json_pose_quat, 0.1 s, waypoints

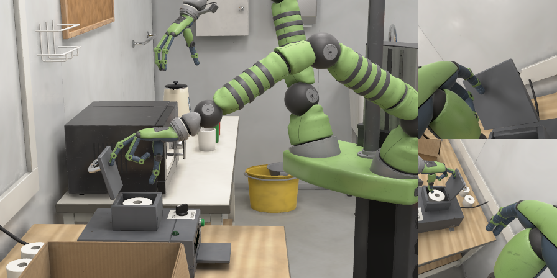R 514 -347 489, 0 0 -100, 100 0 0, 118, tips 15 -28 141, 23 110 144, 6 110 144. L 861 -121 254, 42 -22 -88, -81 34 -47, 69, tips 15 13 144, 15 -109 142, 7 -34 81. Camera 1888 1363 780, -64 -73 -24, -75 66 -2
{"right": {"position": [0.514, -0.347, 0.489], "rotation": [0.001, -0.707, -0.707, 0.001], "gripper": 0.118, "thumb": [0.015, -0.028, 0.141], "index": [0.023, 0.110, 0.144], "middle": [0.006, 0.110, 0.144]}, "left": {"position": [0.861, -0.121, 0.254], "rotation": [0.118, -0.532, 0.811, -0.215], "gripper": 0.069, "thumb": [0.015, 0.013, 0.144], "index": [0.015, -0.109, 0.142], "middle": [0.007, -0.034, 0.081]}}

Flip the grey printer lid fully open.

{"right": {"rotation": [0.000, -0.707, -0.708, 0.000]}, "left": {"position": [0.854, -0.116, 0.239], "rotation": [0.120, -0.647, 0.738, -0.151], "gripper": 0.066, "index": [0.015, -0.101, 0.144], "middle": [0.007, -0.034, 0.080]}}
